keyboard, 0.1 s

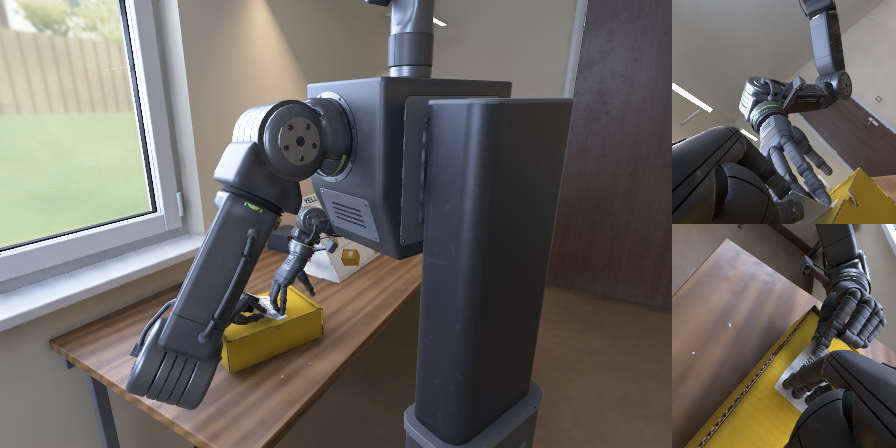R -102 453 847, 16 98 13, -77 20 -60, 79, tips 13 -7 104, 17 86 105, 4 85 105, -11 86 102, -24 85 87. L -176 449 788, 58 53 62, -38 85 -37, 0, tips 13 -33 104, 14 -43 105, 5 -37 56, -9 -35 50, -18 -34 45. Base. Camera 552, 0 29 96, 100 1 0

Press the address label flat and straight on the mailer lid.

-
